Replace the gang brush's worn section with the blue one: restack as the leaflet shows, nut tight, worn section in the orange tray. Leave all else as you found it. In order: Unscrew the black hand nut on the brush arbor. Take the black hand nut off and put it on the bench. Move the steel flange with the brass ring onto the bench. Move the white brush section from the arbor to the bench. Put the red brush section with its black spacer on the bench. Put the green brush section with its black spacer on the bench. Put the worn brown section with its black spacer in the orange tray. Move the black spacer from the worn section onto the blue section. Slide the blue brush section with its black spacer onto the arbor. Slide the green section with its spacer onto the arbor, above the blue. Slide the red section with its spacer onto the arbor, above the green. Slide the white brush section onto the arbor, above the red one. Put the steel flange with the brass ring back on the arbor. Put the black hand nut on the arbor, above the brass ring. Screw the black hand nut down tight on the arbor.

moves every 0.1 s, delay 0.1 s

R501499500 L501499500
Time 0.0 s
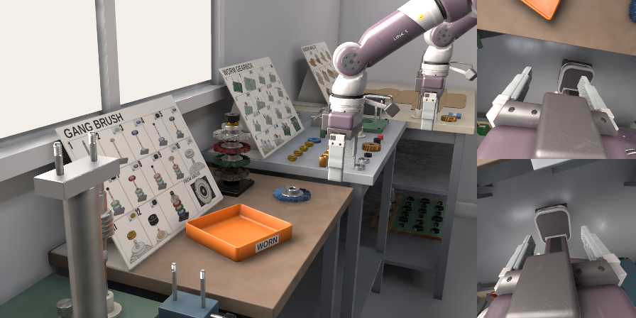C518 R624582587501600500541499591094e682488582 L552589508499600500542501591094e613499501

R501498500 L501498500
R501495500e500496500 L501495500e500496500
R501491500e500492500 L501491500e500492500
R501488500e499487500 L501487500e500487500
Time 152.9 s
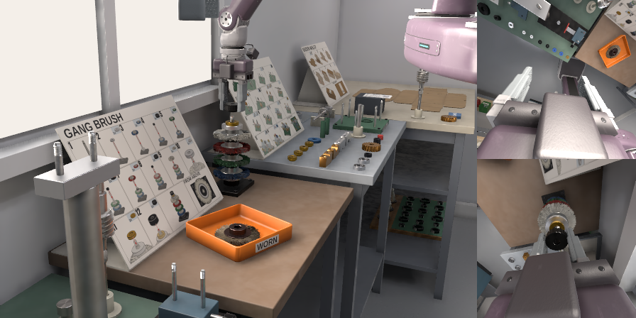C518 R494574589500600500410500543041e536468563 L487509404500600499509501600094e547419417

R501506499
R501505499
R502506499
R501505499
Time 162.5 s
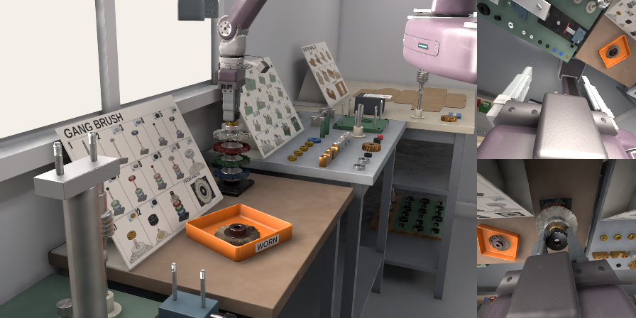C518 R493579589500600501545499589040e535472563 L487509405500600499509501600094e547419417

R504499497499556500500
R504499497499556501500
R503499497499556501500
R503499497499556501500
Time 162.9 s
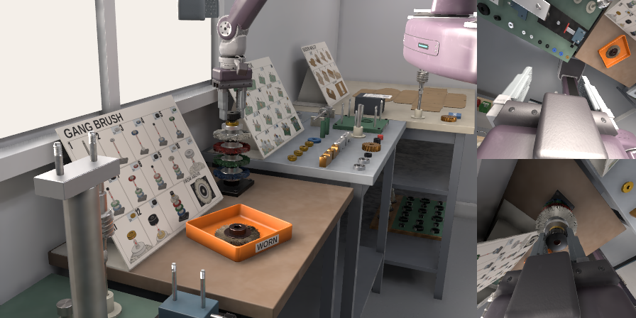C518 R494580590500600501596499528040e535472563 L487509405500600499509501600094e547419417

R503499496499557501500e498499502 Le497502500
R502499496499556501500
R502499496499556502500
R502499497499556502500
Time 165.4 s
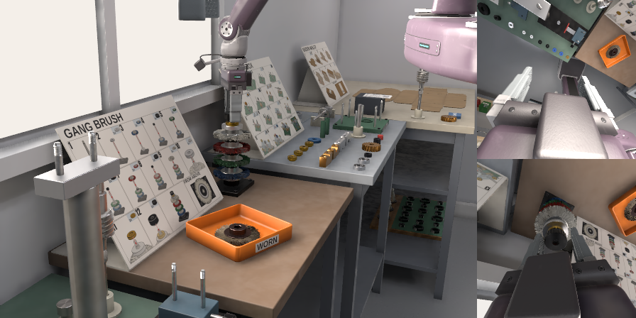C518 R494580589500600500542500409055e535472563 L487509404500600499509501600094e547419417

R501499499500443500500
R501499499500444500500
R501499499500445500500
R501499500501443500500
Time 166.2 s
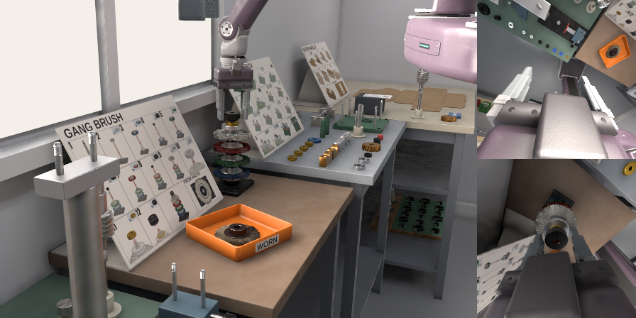C518 R494580589500600501587500549055e535472563 L487509404500600499509501600094e547419417

R502499500500444500500
R502499500501444500500
R501499500501444500500
R501498499501444500500
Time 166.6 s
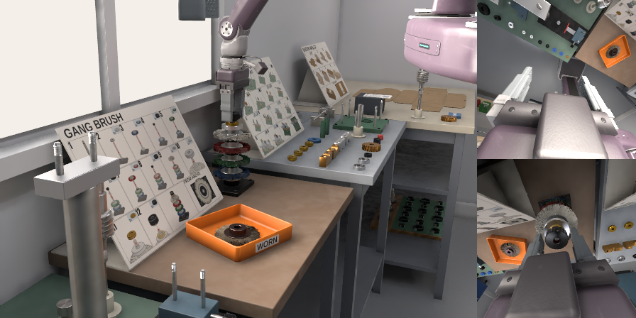C518 R494580589500600500524500597055e535472563 L487509404500600499509501600094e547419417

R501498499501444500500
R501499499500444500500
R501499500500443499500
R501499500501444500500
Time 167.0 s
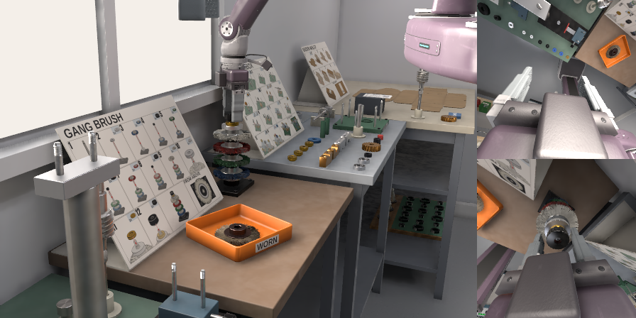C518 R494580589500600500445500583055e535472563 L487509404500600499509501600094e547419417

R500499499501444500500
R501499499501445500500
R501499500501445500500
R501499500500445500500
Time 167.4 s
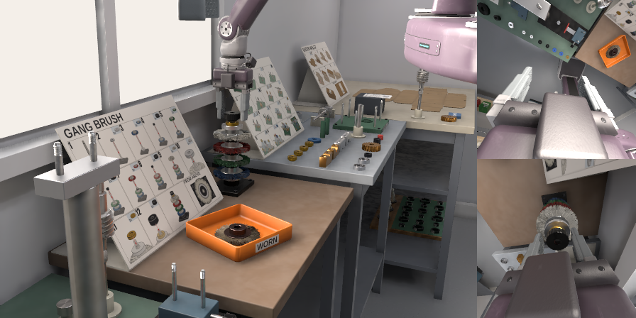C518 R494580589500600500401500516055e535472563 L487509404500600499509501600094e547419417

R501499499500444500500
R501499499500448500500
R501499499501457500500
R501498500501472500500
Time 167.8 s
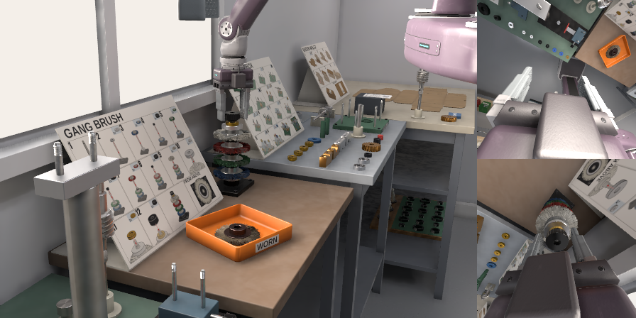C518 R494580589500600500418500443055e535473563 L487509404500600499509501600094e547419417

R501498500500487500500
R501499500
hold
R501499499500501500460
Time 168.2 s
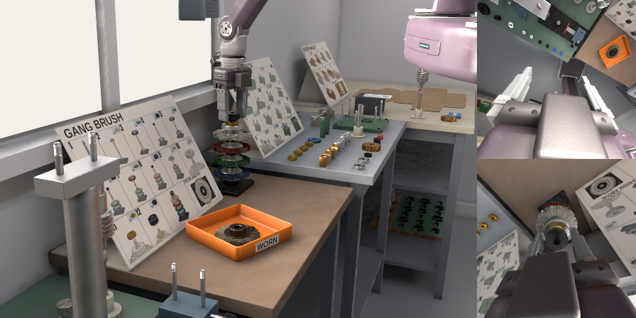C518 R494580589500600500430500429055e535473563 L487509404500600499509501600094e547419417

R501499499500500500460
R501499499500500500460
R501499499500500500490
R501499499500508500490
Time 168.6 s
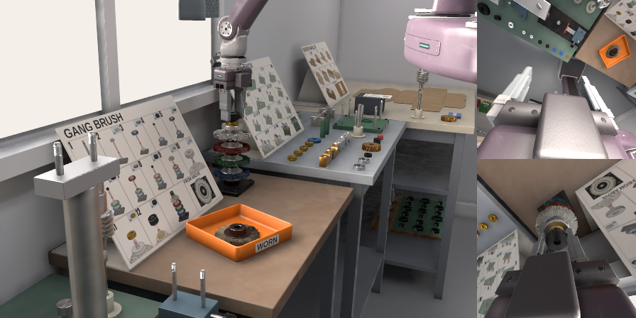C518 R494580589500600500429500429040e535473563 L487509404500600499509501600094e547419417

R501499499500521501490
R501499499500534501500
R501499499500547500500
R501499499500554501500e498499502 Le499501501
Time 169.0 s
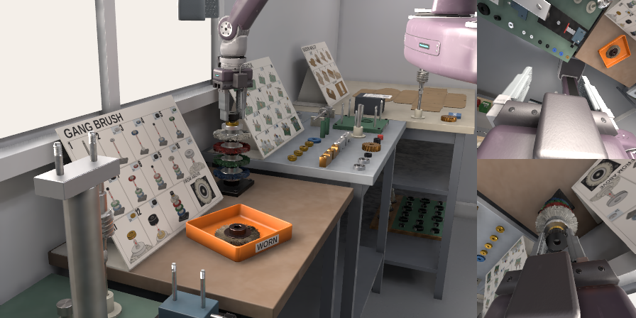C518 R494580589500600500409500459040e535473563 L487509404500600499509501600094e547419417

R502499500500555501500
R502499500500556501500
R502499499499556501500
R502499499499556501500
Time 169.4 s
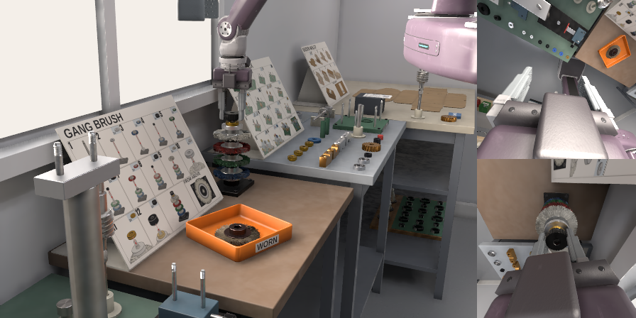C518 R494580589500600500408500539040e535472563 L487509404500600499509501600094e547419417

R503499499500556501500
R503499499500556501500
R503499499500556501500
R503499499500556501500
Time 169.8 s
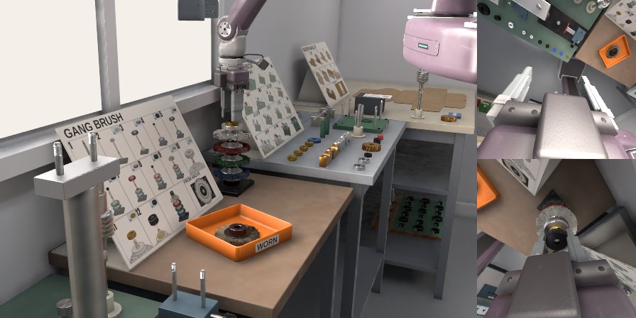C518 R493580589501600500465500594040e535472563 L487509405500600499509501600094e547419417

R503499499500556501500
R503499498500556501500
R503499498500556501500
R503499498500555501500
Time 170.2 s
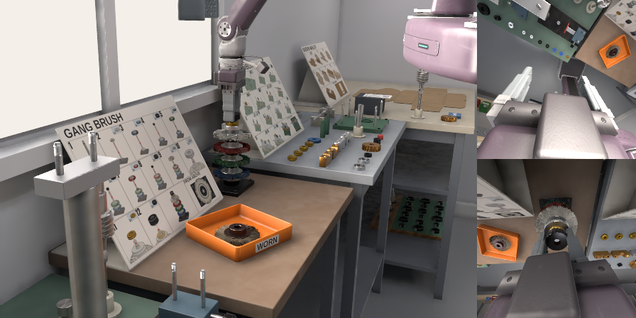C518 R493580589500600500546499589040e535472563 L487509405500600499509501600094e547419417

R503499498500555501500
R503499497500556501500
R503499497499557501500
R503499497499557501500
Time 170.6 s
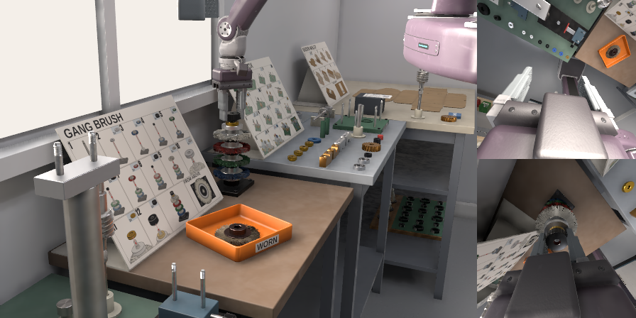C518 R494580590501600501596499529040e535473563 L487509405500600499509501600094e547419417

R502499497500556501500
R502499497500555501500
R502499497500555502500
R502499497500556502500
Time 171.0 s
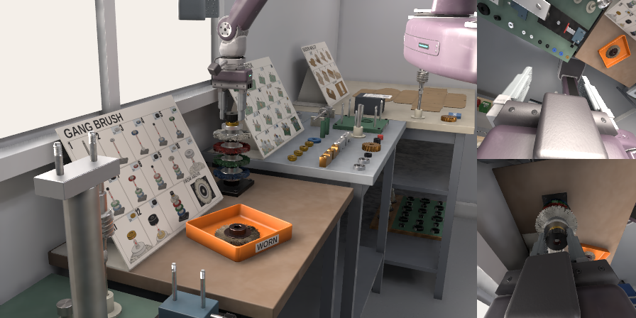C518 R494580590501600500586499449040e535473563 L487509405500600499509501600094e547419417

R501499497500556502500
R501499497500556502500
R501499498500556501500
R501499498500551501500
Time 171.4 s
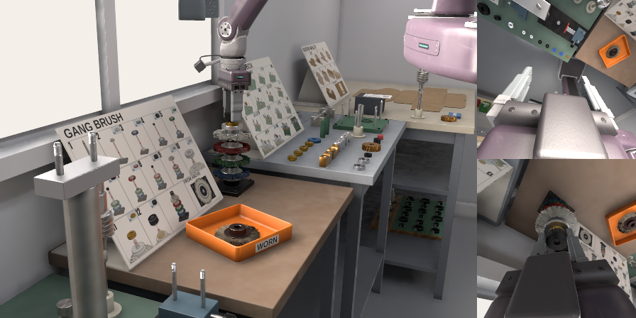C518 R494580589501600500521500402040e535473563 L487509405500600499509501600094e547419417

R501499498500543501500
R501499498500529501500
R501499499501513501500
hold
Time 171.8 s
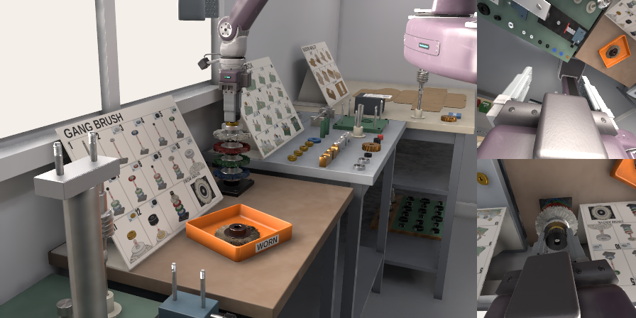C518 R494580589501600500468500405040e535473563 L487509405500600499509501600094e547419417

hold
hold
R501499499501499501515
hold
hold
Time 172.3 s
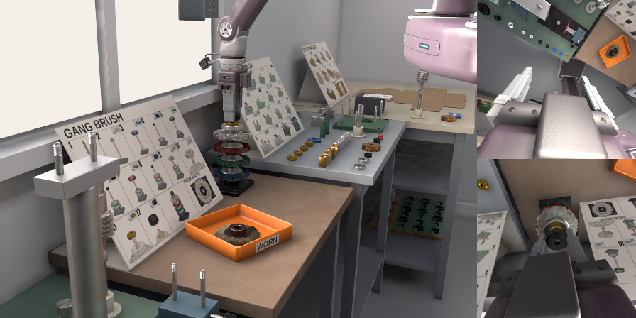C518 R494580589501600500467500406053e535473563 L487509405500600499509501600094e547419417

R500498499
R500499499500493500500
R500499500500480500500
R501499500500465500500
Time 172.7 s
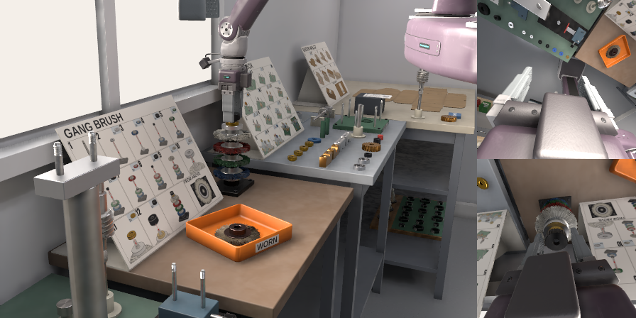C518 R494580589500600500474500403055e535473563 L487509404500600499509501600094e547419417

R501498500500452500500
R501499499500446500500
R501499499500445500500
R501499500501445500500
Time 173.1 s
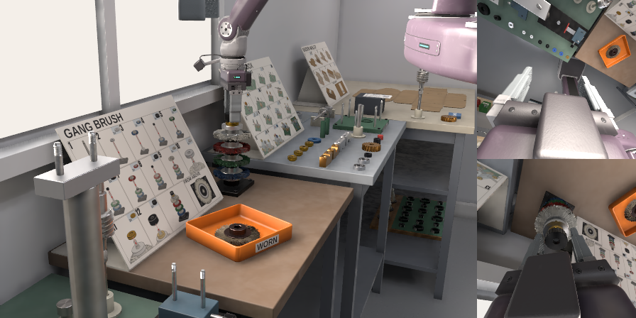C518 R494580589500600500542500409055e535473563 L487509404500600499509501600094e547419417

R501499500501444500500
R502499499500444500500
R501499499500444500500
R501499500500445500500
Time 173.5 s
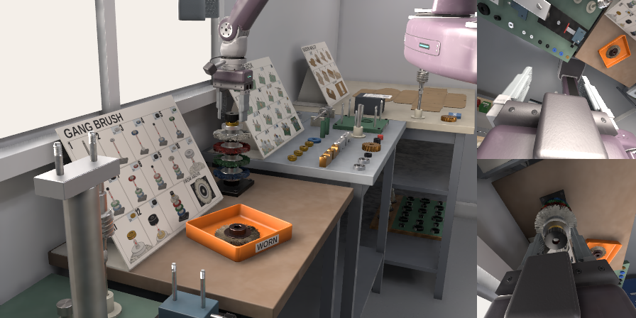C518 R494580589500600500595500469055e535473563 L487509404500600499509501600094e547419417

R501499500500444500500
R501499499500444500500
R501499499501443500500
R501498499501444500500e497498501 Le499501501
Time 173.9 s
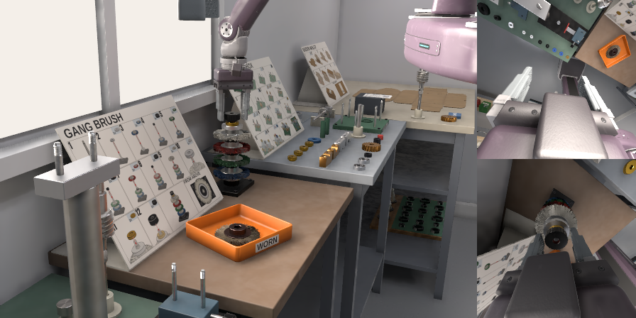C518 R494580589500600500587500549055e535473563 L487509404500600499509501600094e547419417

R501498500501444499500
R501499500501444499500
R501499500500445500500
R501499499500445500500
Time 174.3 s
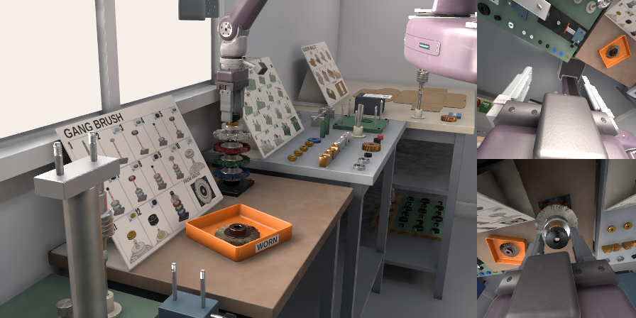C518 R494580589500600500524500597055e535472563 L487509404500600499509501600094e547419417

R501499499500443500500
R501499499501443500500
R502499500501445500500
R501499500501445500500
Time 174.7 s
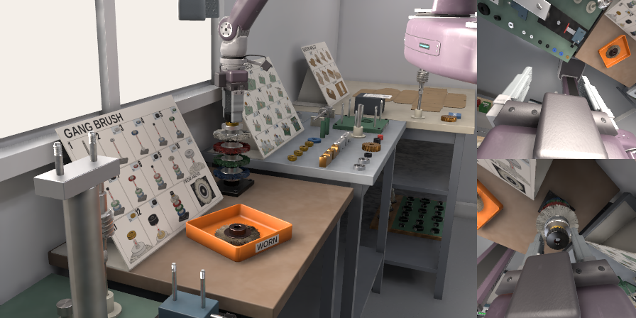C518 R494580589500600500445500583055e535472563 L487509404500600499509501600094e547419417

R501499500500444500500
R501499499500444500500
R501499499501445500500
R501499499501444500500
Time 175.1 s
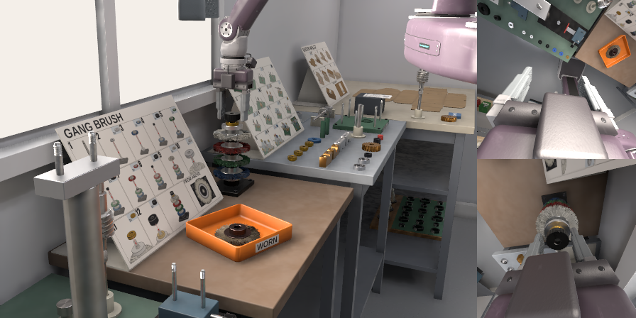C518 R494580589500600500401500517055e535472563 L487509404500600499509501600094e547419417

R501498500500444500500
R501498500500450500500
R501499500501459500500
R501499499501472500500
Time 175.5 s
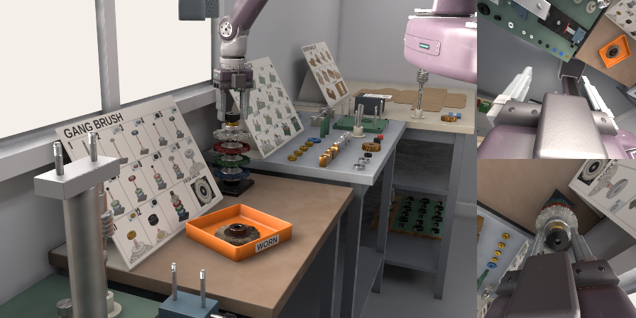C518 R494580589500600500418500443055e535472563 L487509404500600499509501600094e547419417

R501499499500487500500
hold
hold
R501499500500500501460
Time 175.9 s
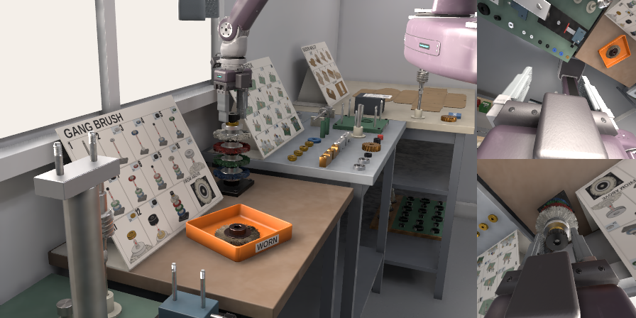C518 R494580589500600500429500429055e535472563 L487509404500600499509501600094e547419417

R501499500500500501460
R501498499500500500460
R501498499500501500490
R501498500500508500490
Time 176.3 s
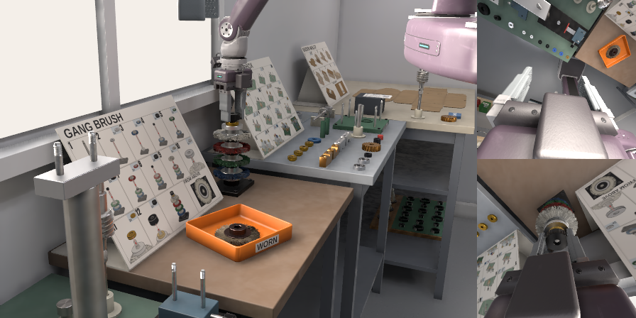C518 R494580589500600500429500429040e535472563 L487509404500600499509501600094e547419417

R501499500500520500490
R501499500500535500500
R501499500500547500500
R501499500500554500500
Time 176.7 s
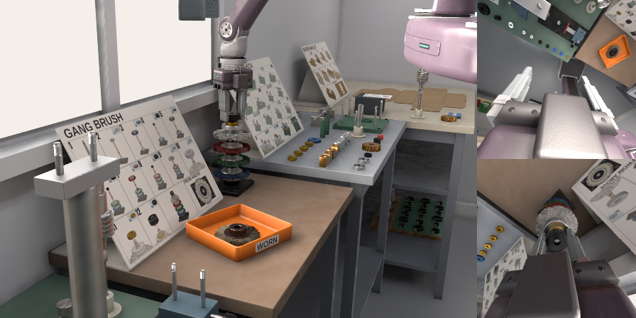C518 R494580589500600500409500459040e535473563 L487509404500600499509501600094e547419417

R501499500499556501500
R502499500499556501500
R502499500499556501500
R503499500500557501500
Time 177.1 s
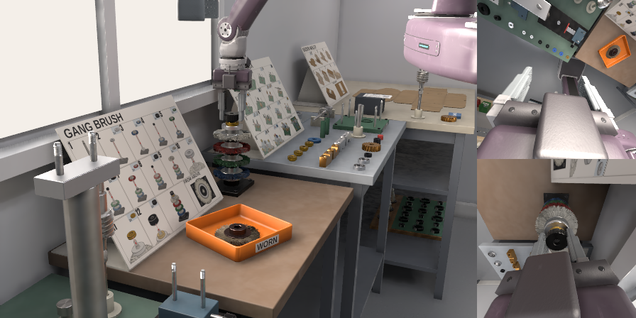C518 R493580589500600500408500538040e535473563 L487509404500600499509501600094e547419417

R503499500500556501500
R503499499500556501500
R503499499500556501500
R504499499500557501500
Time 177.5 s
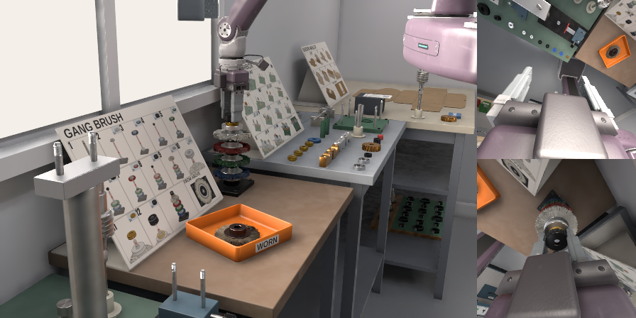C518 R493580589500600500465500594040e535473563 L487509405500600499509501600094e547419417

R504499499500556501500
R504499498500556500500
R504499498499556500500
R504499498499556500500
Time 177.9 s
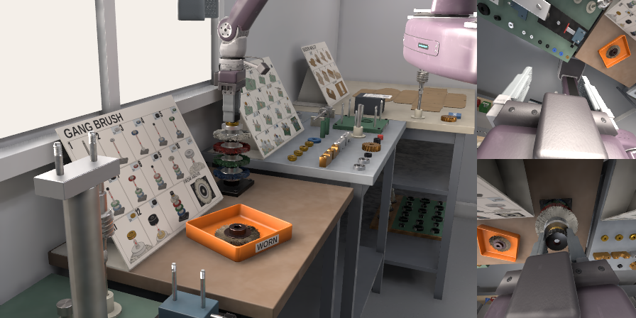C518 R493580589500600501545500589040e535473563 L487509405500600499509501600094e547419417

R504499497499556500500
R503499497499556500500
R503499497499556501500
R503499497499556501500
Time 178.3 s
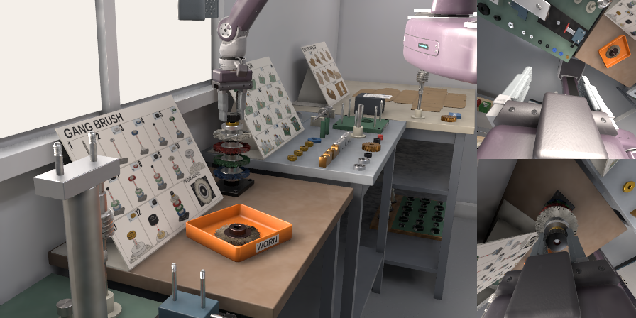C518 R494580590500600501596499528040e535473563 L487509405500600499509501600094e547419417

R503499497498556501500
R502499497499556501500
R502498497499556501500
R501498497499556501500
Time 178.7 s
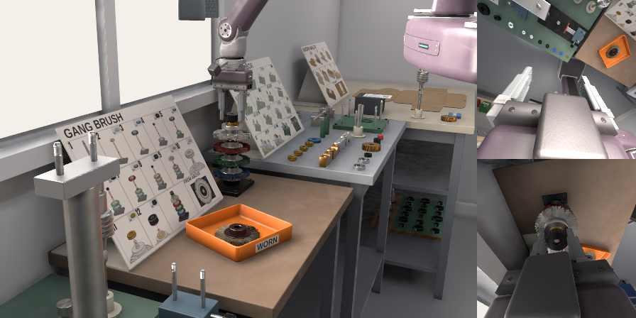C518 R494581590501600501586500449040e535473563 L487509405500600499509501600094e547419417

R501498497500556502500
R501498497500556501500
R501498497500556501500
R501498498500552501500
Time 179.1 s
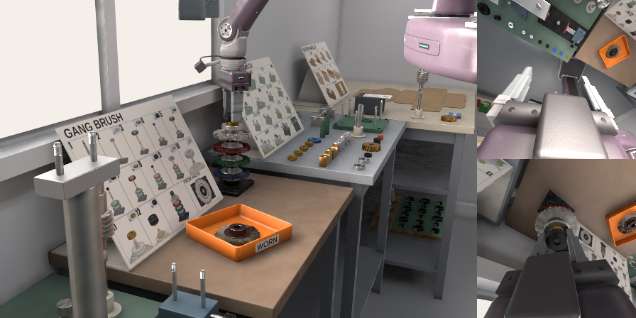C518 R494581589501600500521500402040e535473563 L487509405500600499509501600094e547419417

R500498498500543501500
R500498498500528501500
R500498499500513501500
hold
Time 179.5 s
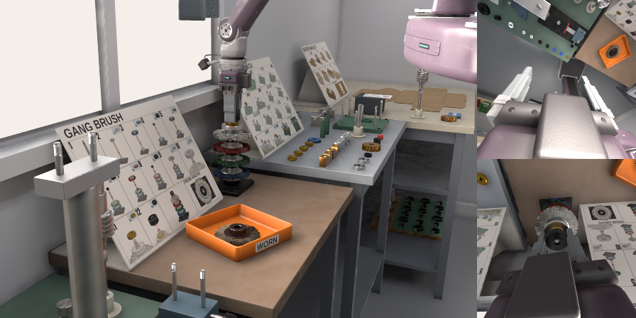C518 R494581589501600500468500405040e535473563 L487509405500600499509501600094e547419417

hold
R500498499500500501515
hold
hold
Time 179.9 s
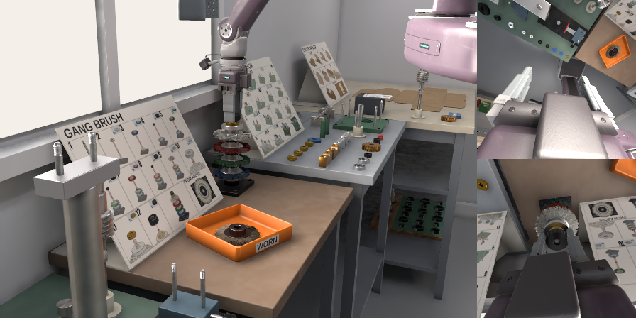C518 R494580589500600500467500406055e535473563 L487509404500600499509501600094e547419417

hold
R502499499500498500500
R502499499500486500500
R501499499501472500500
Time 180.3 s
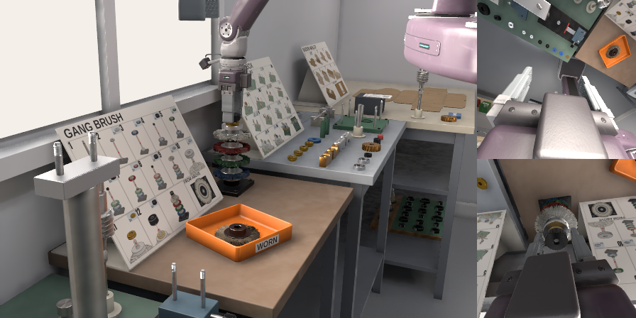C518 R494580589500600500475500403055e535473563 L487509404500600499509501600094e547419417

R501499500501459500500e497499501 Le499501500
R501499500500449500500
R501499500500445500500
R501499499500444500500
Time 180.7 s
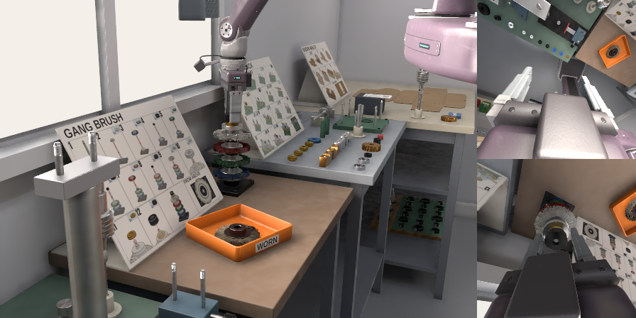C518 R494580589500600500542500409055e535472563 L487509404500600499509501600094e547419417

R501499499501444500500
R501499499501444500500
R501499500500444500500
R501499500500445500500
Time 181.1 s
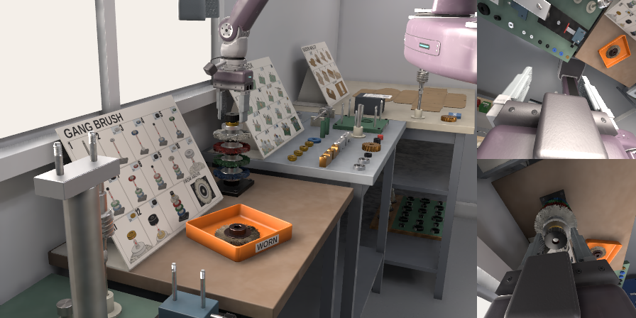C518 R494580589500600500595500469055e535473563 L487509404500600499509501600094e547419417

R501499500500444500500
R501499499501445500500
R501499499501444500500
R501498499501444499500
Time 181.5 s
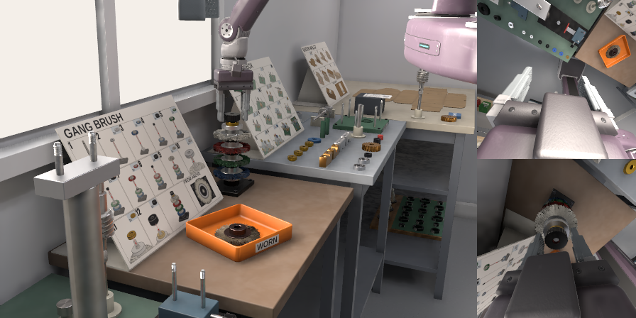C518 R494581589499600500588500548055e535473563 L487509404500600499509501600094e547419417

R501498500500443499500
R501499500500444500500
R501499500500444500500
R501499499501444500500
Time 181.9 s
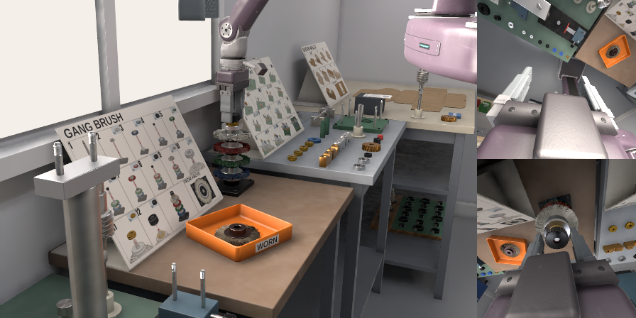C518 R494580589500600500525500597055e535473563 L487509404500600499509501600094e547419417

R501499499501443500500
R501499499501444500500
R501499500500445500500
R501499500500445500500
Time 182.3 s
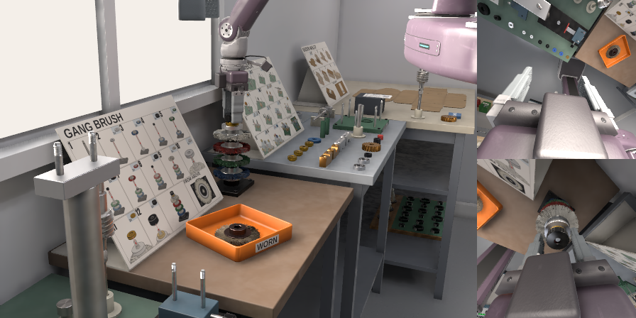C518 R494580589500600500445500584055e535473563 L487509404500600499509501600094e547419417

R501499500501445500500
R501499499501444500500
R502499499501444500500
R501499499501444500500
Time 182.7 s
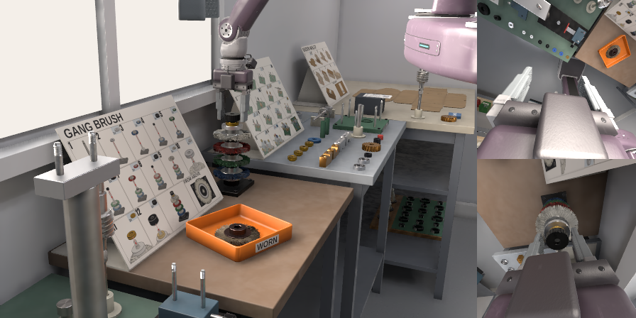C518 R494581589500600500401500517055e535473563 L487509404500600499509501600094e547419417

R501498499501444500500
R501499499500446500500
R501499500500453500500
R501499500500464500500
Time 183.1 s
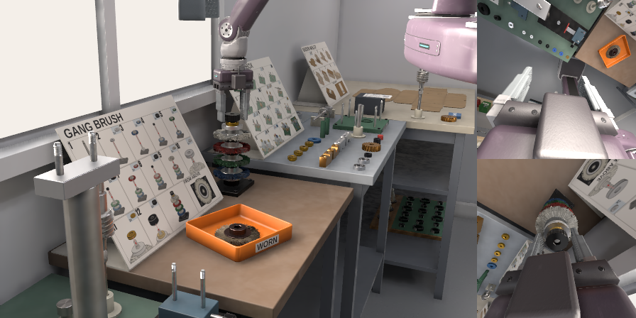C518 R494581589500600500417500444055e535473563 L487509404500600499509501600094e547419417

R501499500500479500500
hold
hold
R501498499500500500460
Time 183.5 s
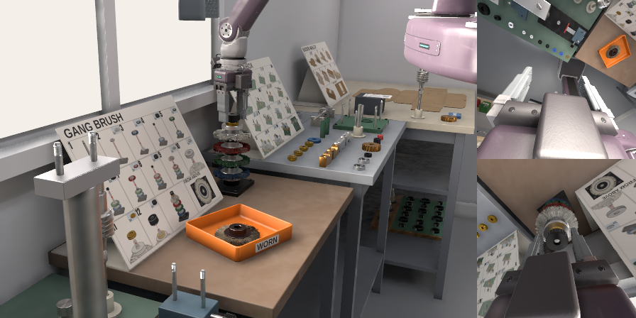C518 R494581589500600500429500430055e535473563 L487509404500600499509501600094e547419417

R501498499500500500460
R501499499501500500460
R501499499501500500490
R501499499500502500490
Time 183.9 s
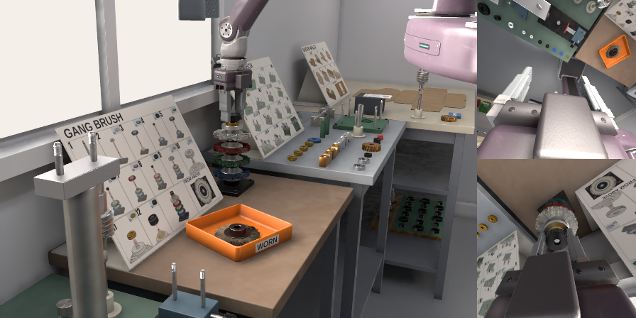C518 R494580589500600500429500429041e535473563 L487509405500600499509501600094e547419417

R501499499500514500490
R501499500500527500500
R501499500500540500500
R501499500500550500500
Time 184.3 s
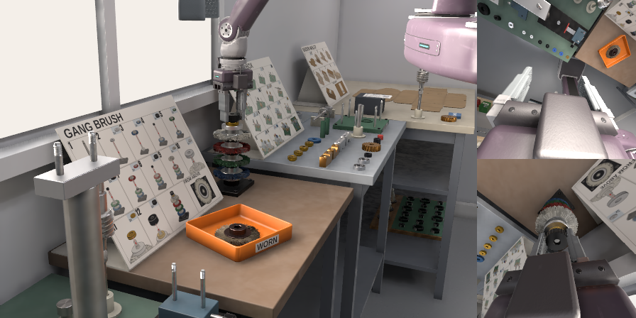C518 R494580589500600500409500458041e535473563 L487509404500600499509501600094e547419417

R501499500500554500500
R502499500500554501500
R502499500499555501500
R502499500499556501500
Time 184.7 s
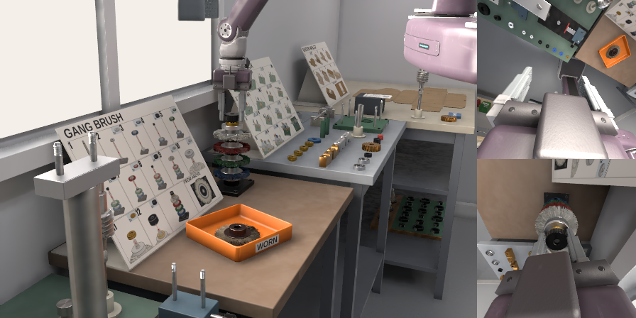C518 R493581589500600500407500536041e535473563 L487509404500600499509501600094e547419417

R503499500499555501500
R503499499500555501500
R503499499500554501500
R503499499500554501500
